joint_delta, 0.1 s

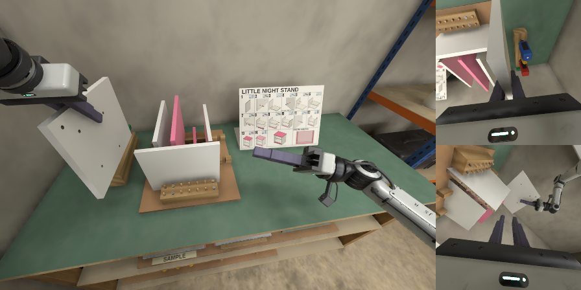R joints 28 50 -39 99 -33 49 -36, 472 -72 264, 17 98 4, -58 6 81, 22. L joints 139 75 -115 125 82 -87 -118, 463 363 357, 54 16 -83, -25 97 2, 15. Torso joints 392. Base. Head 6 43. Camera 153 9 586, 72 7 -69, 10 -100 0

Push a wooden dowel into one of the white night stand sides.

R461504493547513407546500 L502501502503500498501485 B500500500
